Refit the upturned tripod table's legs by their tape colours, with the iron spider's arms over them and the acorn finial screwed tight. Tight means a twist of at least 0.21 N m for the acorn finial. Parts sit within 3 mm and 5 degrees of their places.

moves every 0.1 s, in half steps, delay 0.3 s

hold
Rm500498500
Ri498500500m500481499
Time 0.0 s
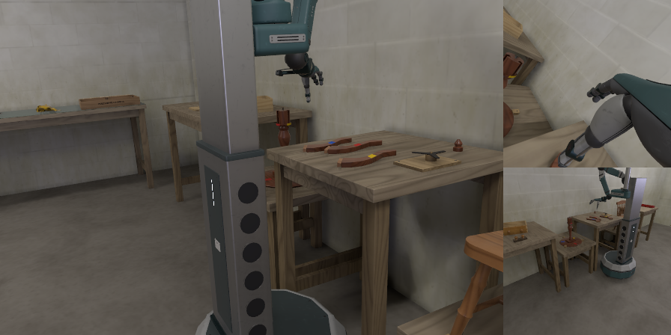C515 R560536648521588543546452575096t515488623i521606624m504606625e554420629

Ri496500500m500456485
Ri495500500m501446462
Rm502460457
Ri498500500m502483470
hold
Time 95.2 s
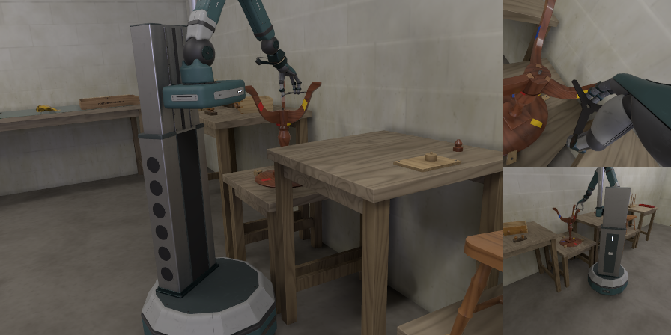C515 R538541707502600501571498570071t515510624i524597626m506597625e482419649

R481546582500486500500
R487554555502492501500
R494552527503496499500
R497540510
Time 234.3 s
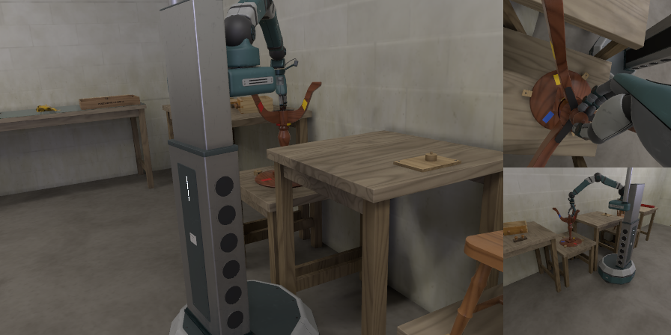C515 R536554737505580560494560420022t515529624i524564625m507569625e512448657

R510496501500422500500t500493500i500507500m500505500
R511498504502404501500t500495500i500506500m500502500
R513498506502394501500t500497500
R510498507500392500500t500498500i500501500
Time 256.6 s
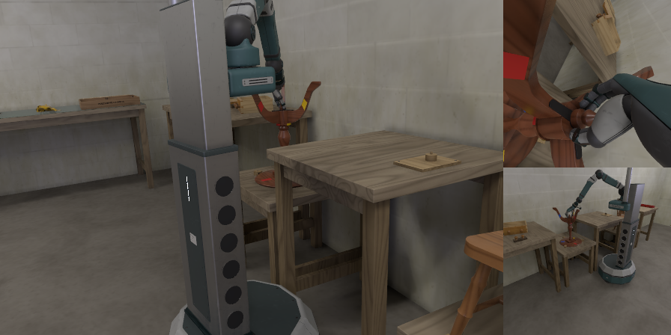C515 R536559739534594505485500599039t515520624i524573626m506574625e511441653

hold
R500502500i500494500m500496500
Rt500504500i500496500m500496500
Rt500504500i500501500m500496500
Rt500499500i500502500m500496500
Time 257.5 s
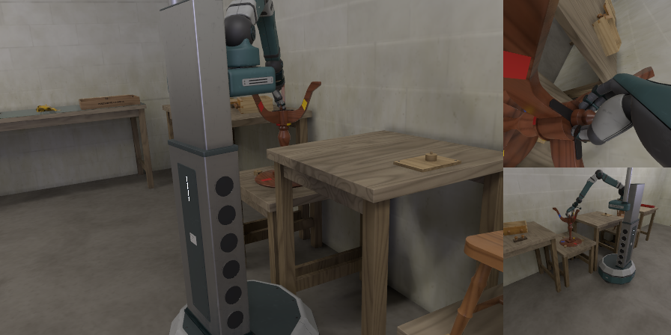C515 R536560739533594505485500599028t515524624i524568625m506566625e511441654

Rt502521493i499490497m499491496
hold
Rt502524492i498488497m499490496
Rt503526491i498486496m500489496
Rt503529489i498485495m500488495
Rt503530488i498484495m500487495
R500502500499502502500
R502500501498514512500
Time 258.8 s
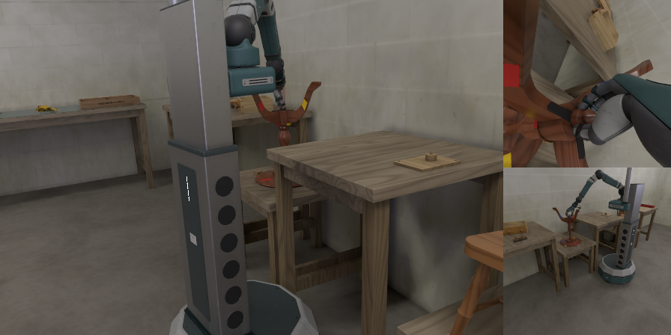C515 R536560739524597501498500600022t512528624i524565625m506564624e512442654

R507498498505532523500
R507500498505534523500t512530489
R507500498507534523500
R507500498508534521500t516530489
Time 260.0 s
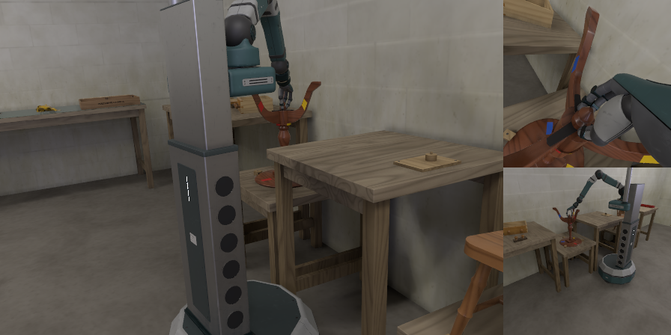C515 R536559739478595520564499577020t505530623i525563625m506567625e515441652

hold
hold
Rt507527489
Rt497522492
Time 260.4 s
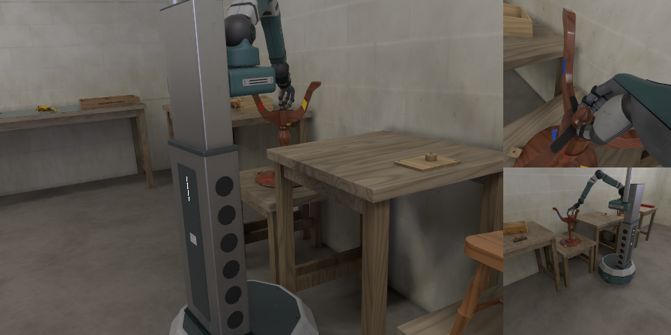C515 R536559738473592530573499569021t517529624i524563625m505566625e515441652

Rt492519493i498487496
hold
Rt493515495i498491497m501489496
Rt497505499i499497499m500496499
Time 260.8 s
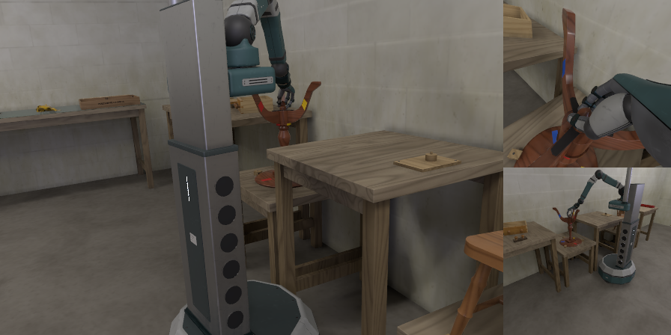C515 R537559739473592530573499568012t530536622i524561624m505564624e515441652

R500502494t500499500i500502500m500501500
R500500494t500498500i500504500m500503500
R499496496t500496500i500505500m500505500
R499478497t491481501i500516500m500516500
R498458499t489478501i500517500m501512500
R495436494497494495500t486484501i500510501m501507501
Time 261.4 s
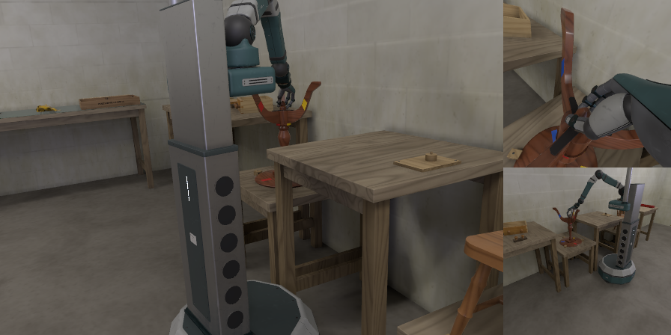C515 R537559738473592530573500568019t532532623i524566625m505567624e515441652

R493422487493486489500t491495501
R491416481488480486500
R490414478487476481500t498502500i500499500m501500500
R489416476488472479500
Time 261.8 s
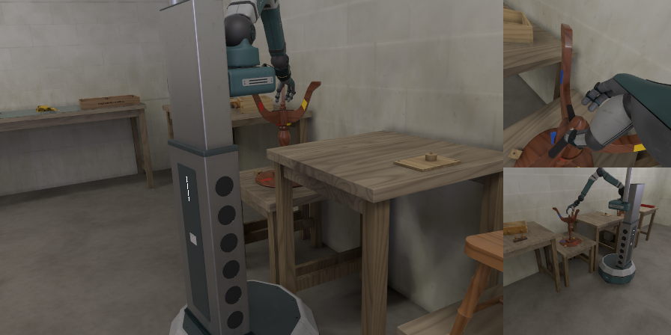C515 R536547737475593527570498571052t517512624i524580626m506579625e513432646

R487418475486470479500
R487418475485470481500
R487420475485470481500
R489428476487472481500
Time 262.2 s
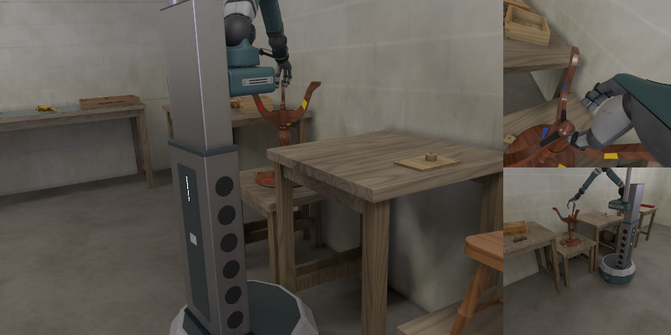C515 R535529731485598514554496584050t515514624i524579626m507579625e509420636

R490440480490476484500
R492456485493482489500
R495468490494488494500
R497482495497494497500
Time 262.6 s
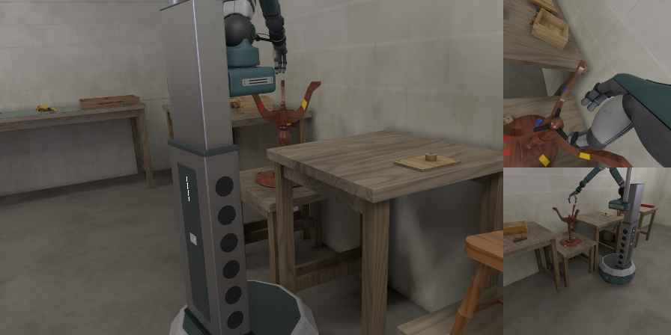C515 R533514726497600503536498593050t515514624i524579626m507579625e505412627

hold
hold
hold
hold
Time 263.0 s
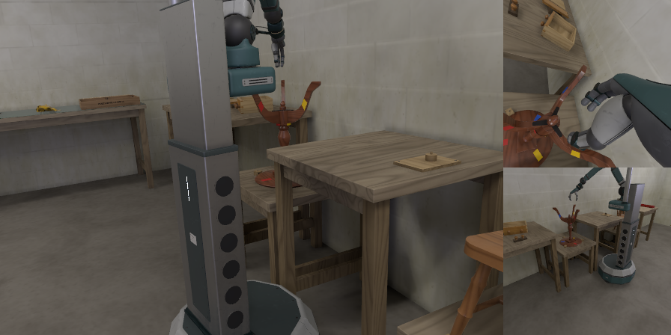C515 R532509724500600501530499595050t515514624i524579626m507579625e504410624

hold
hold
hold
hold
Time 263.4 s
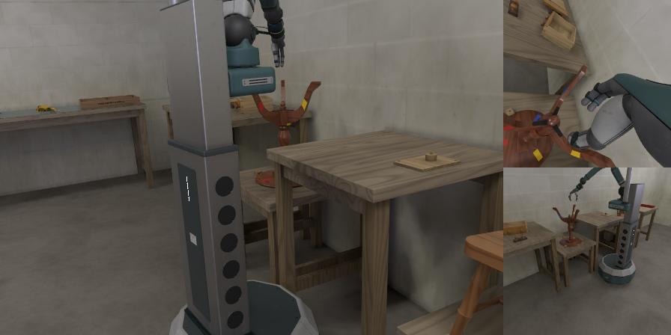C515 R532509724500600501530499595050t515514624i524579626m507579625e504410624

hold
hold
hold
hold
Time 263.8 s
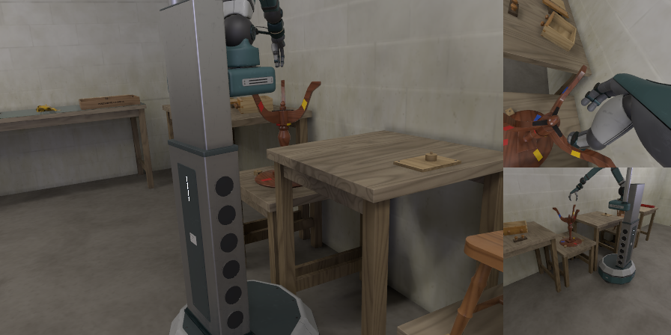C515 R532509724500600501530499595050t515514624i524579626m507579625e504410624

done
